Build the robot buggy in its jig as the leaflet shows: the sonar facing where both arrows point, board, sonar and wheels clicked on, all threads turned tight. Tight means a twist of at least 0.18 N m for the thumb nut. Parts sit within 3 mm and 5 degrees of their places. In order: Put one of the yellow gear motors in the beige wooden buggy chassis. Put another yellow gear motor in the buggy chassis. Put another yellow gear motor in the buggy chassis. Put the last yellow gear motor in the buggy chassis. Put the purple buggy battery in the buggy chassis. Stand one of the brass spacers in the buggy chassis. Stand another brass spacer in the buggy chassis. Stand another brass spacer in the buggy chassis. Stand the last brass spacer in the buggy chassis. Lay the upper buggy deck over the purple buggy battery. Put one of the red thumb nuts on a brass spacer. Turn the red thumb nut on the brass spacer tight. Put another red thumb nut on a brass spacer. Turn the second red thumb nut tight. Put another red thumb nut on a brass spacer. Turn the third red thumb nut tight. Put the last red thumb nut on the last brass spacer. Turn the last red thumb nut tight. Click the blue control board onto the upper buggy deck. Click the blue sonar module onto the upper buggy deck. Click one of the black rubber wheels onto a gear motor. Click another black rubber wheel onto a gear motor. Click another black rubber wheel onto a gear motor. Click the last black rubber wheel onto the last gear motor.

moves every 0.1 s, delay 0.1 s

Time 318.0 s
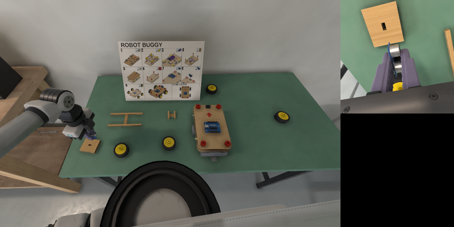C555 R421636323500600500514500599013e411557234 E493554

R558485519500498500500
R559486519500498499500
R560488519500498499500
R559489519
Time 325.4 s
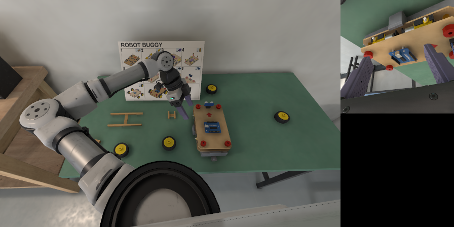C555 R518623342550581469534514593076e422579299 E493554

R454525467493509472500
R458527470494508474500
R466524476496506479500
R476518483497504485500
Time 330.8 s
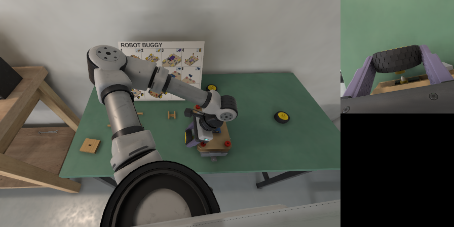C555 R520641322458591501500499600064e460558331 E493554

R501502500
R502505500500499501500
R504508500
R505508500
R506506500
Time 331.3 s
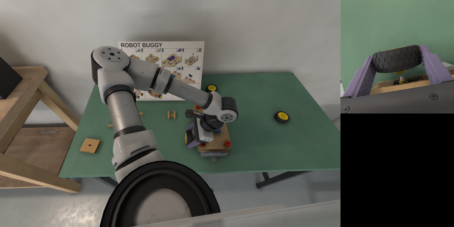C555 R521644322457590500499499600064e462559332 E493554

R506503500
R506501501
R504500500
R503500500500500500500
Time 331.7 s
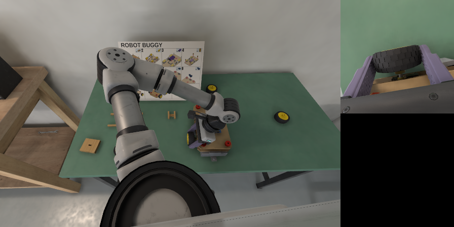C555 R523645322457590500499500600064e464560333 E493554

hold
hold
hold
R503500500
R505500500
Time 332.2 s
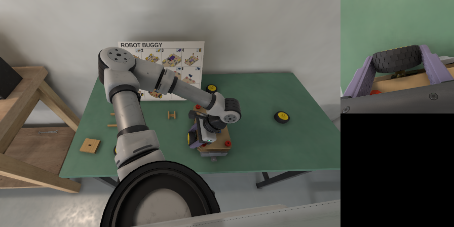C555 R523645322457590500499499600064e465560334 E493554

R509500500
R512500501
R513500501
R513501502
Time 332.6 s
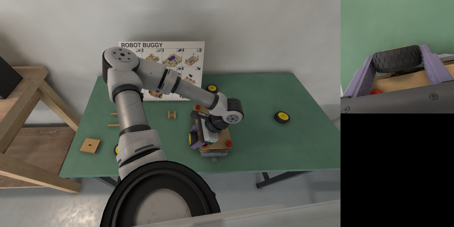C555 R525644322456590500499500600064e468561335 E493554

hold
hold
R510501503
R507501503
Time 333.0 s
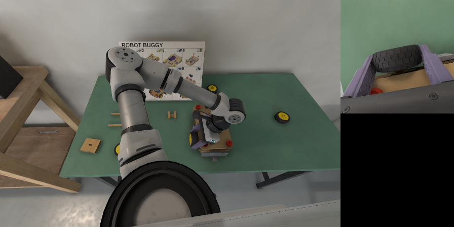C555 R526644322454589499498500600064e470561336 E493554

R502501503
R497501502
R495500502
R494500501
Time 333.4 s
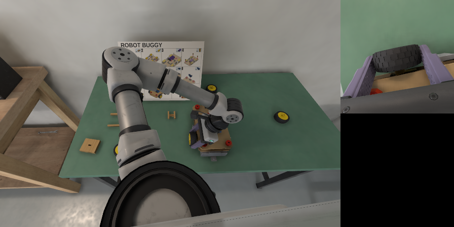C555 R525645322457590500499500600064e467560334 E493554

R495500501
hold
hold
R496500500500500501512
R496500500
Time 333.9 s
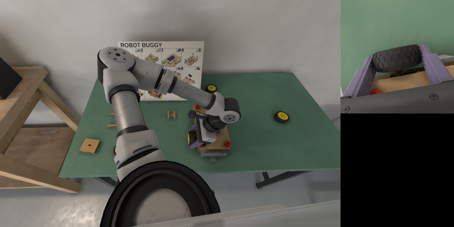C554 R522645322458591500498500600064e463560332 E493554

hold
hold
hold
hold
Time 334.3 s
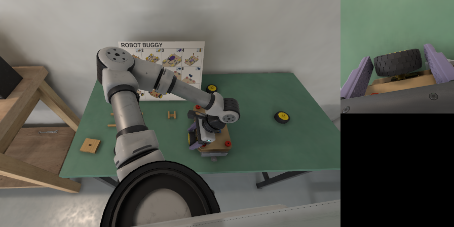C555 R523645322457590500499499600076e464560333 E493554

R500497500
R499493500
R499484500
R498475501500499500500
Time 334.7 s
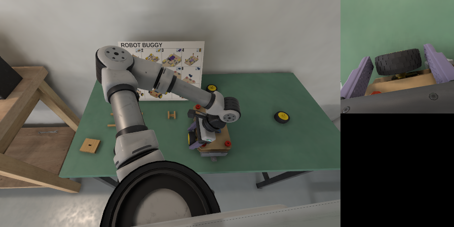C555 R522643322457590500499500600076e464559333 E493554

R500468505503496501500
R504467512508491502500
R511469523515485502500
R517472534522478503500
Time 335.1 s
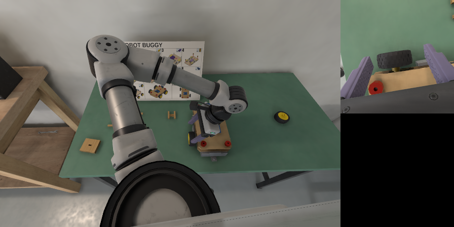C555 R523631325456590503491492599076e463552331 E493554

R522475542527473502500
R526477546531471501500
R527481548534471499500
R527486549535471498500
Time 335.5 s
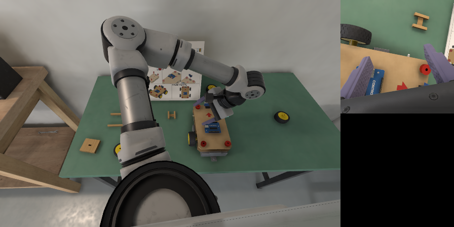C555 R532621342450584519458457580076e474542332 E493554

R527491549536471495500
R527496549536473493500
R527501549537474491500
R527506549537476490500
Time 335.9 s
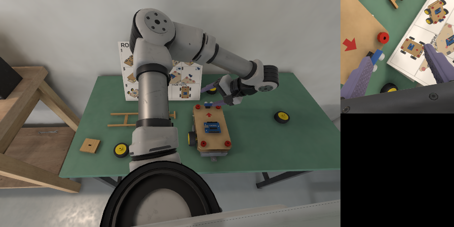C555 R543617361444574537431434530076e490540334 E493554

R528511549537477488500
R528516549538479486500
R528521548539480484500
R528526548539482482500
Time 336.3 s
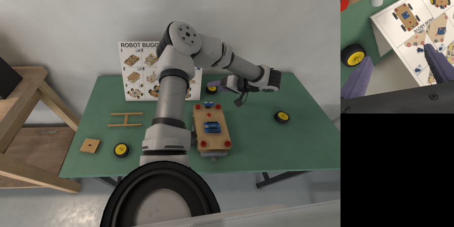C555 R554622380441561553420446473076e506547337 E493554

R527529545536485482500
R524530541532488483500
R518526531526492486500
R512519521518495490500
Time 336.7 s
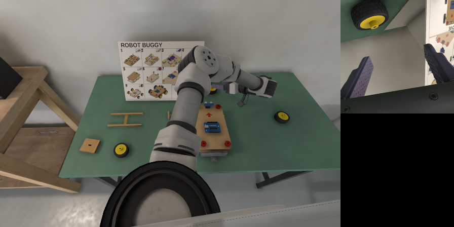C555 R564633398441547565422487438076e520562338 E493554

R507511512510498495500
R503506505
hold
hold
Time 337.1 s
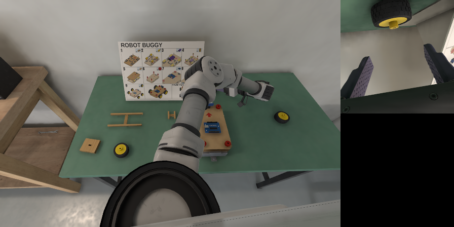C555 R567637402441542569424500435076e525569337 E493554

hold
R499505500
R499510501
R498518502
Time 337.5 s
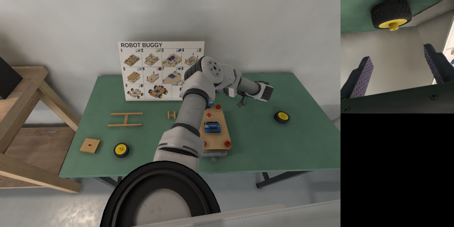C555 R566638402441542569424500435076e525570337 E493554

R497524503
R494527505
R493525507
R492520509500500499500
